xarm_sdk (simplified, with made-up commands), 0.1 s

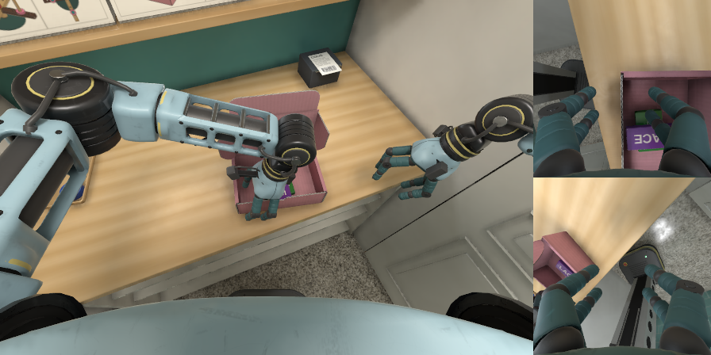R 386 -292 116, 3 37 -93, -49 -81 -34, 59, tips 19 -38 131, 19 37 131, -19 37 131, -19 -37 131. L 356 26 76, -4 34 -94, 99 13 0, 68, tips 19 42 131, 19 -42 131, -19 -42 131, -19 42 131. Base. Head 0 60. Camera 121 -2 584, 50 0 -86, 0 -100 0
right.set_servo_cartesian([386.3, -292.4, 116.2, -160.1, 8.7, -28.0])
right.set_gripper_position(450)
right.move_thumb(18.7, -37.9, 130.8)
right.move_index(18.6, 37.5, 130.7)
right.move_middle(-18.6, 37.4, 130.8)
right.move_ring(-18.6, -37.5, 130.8)
left.set_servo_cartesian([355.6, 25.8, 75.8, 179.9, -19.8, 97.2])
left.set_gripper_position(517)
left.move_thumb(18.9, 42.0, 130.9)
left.move_index(18.6, -42.1, 131.2)
left.move_middle(-18.6, -41.8, 131.0)
left.move_ring(-18.6, 41.7, 131.2)
base.move(0.0, 0.0, 0.0)
head.move(-0.1, 59.6)

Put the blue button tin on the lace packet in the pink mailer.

right.set_servo_cartesian([386.2, -292.3, 116.3, -160.1, 8.7, -28.0])
right.set_gripper_position(452)
right.move_thumb(18.7, -38.1, 130.8)
right.move_index(18.6, 37.8, 130.7)
right.move_middle(-18.6, 37.8, 130.8)
right.move_ring(-18.6, -37.8, 130.8)
left.set_servo_cartesian([351.6, 41.7, 107.4, 180.0, -19.9, 97.2])
left.set_gripper_position(521)
left.move_thumb(18.9, 42.3, 130.8)
left.move_index(18.6, -42.5, 131.2)
left.move_middle(-18.6, -41.9, 130.9)
left.move_ring(-18.6, 42.1, 131.2)
